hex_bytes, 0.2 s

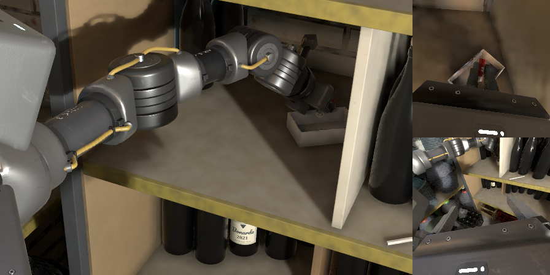R 208 505 397, -24 35 90, 96 -3 27, 110. L 255 674 1224, 54 64 55, 71 0 -70, 13. Camera 745, 1 53 85, 100 -2 0

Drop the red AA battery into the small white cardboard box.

8008007FF8008008000008057FE805800800800FFF
